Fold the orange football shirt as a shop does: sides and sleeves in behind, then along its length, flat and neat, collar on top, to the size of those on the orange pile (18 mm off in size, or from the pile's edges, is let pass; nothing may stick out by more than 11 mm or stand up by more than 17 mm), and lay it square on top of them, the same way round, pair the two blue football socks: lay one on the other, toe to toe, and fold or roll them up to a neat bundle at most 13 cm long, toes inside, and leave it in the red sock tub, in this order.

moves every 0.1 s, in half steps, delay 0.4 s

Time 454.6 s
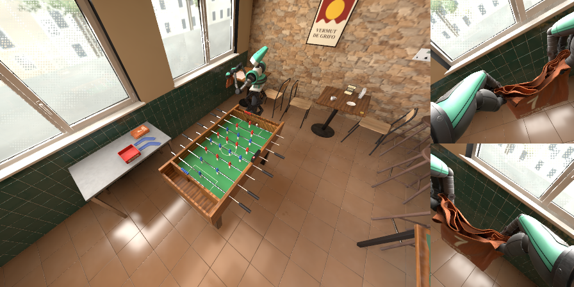C548 R558785923472596492412478542002t516532627i522550626m505550627r487547621l472549609e644812922 L540783889492596528581522446000t513456624i523445627m504456623r487453622l473451609e579809810

B518497515
B521497518
B523496520
B526496522
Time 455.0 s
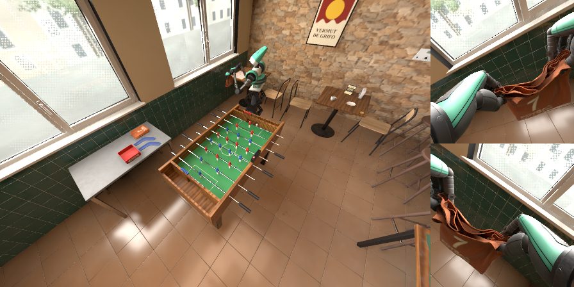C548 R553785923472596491411478540002t516532627i522550626m505550627r487547621l472549609e639812925 L535783889492596528583522449000t513456624i523445627m504456623r487453622l473451609e577809811

B529495524
B531495526
B533495528
B536495531
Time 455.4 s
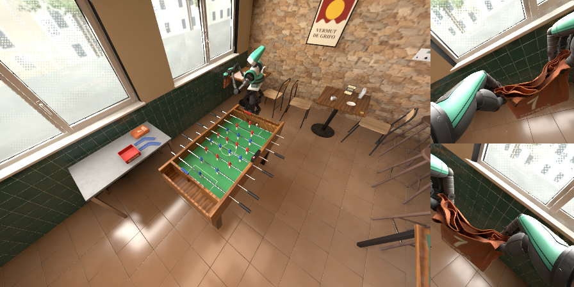C548 R541785923473596490409478534002t516532627i522550626m505550627r487547621l472549609e626812930 L525783888490596528586522454000t513456624i523445627m504456624r487453622l473451609e571809813

B538495532
B540495534
B541494535
B542494536
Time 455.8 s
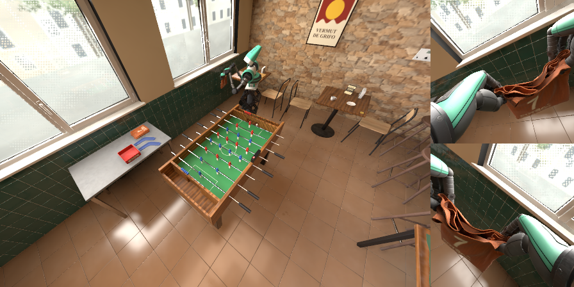C548 R523785922474596487406478527002t516532627i522550626m505550627r487547621l472549609e608812936 L511783885488596527589522461000t513456623i523445627m504456624r487453622l473451609e563809814

B543494536
B544494537
B545493538
B546493538
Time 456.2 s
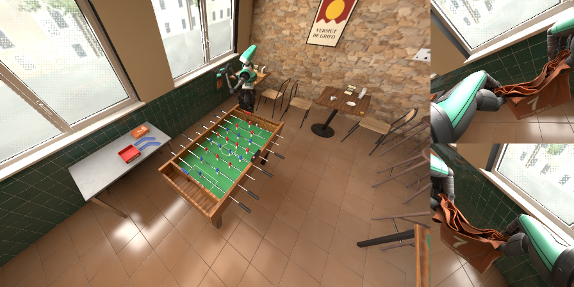C548 R502785918475596485404478517002t516532627i522550626m505550627r487547621l472549609e585812940 L493783880485596525593522470000t513456623i523445627m504456624r487453622l473451609e552809815

B546494538
B545494538
B544494538
B544494538
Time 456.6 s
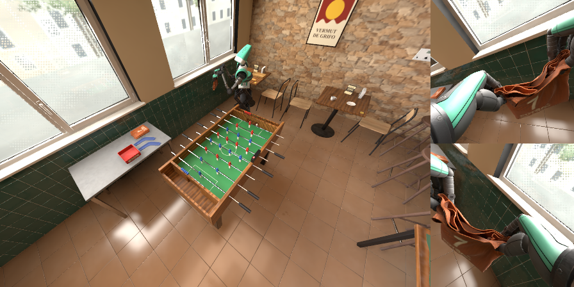C548 R479785911477596482403478506002t516532627i522550626m505550627r487547621l472549609e559812943 L474783873482596523596522481000t513456623i523445627m504456624r487453622l473451609e541809815

B543494537
B542494536
B541494534
B539494533
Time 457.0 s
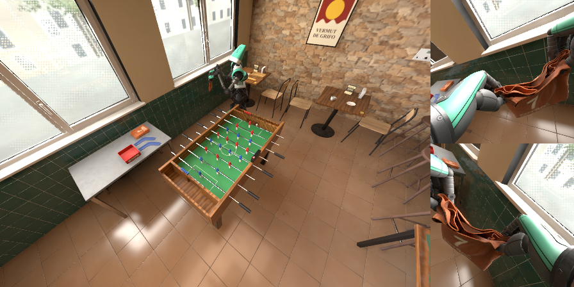C548 R457785902479596479403478495002t516532627i522550626m505550627r487547621l472549609e533812942 L457783863480596521597522492000t513456623i523445627m504456624r487453622l473451609e529809813

B537494531
B535495530
B533495528
B531496526
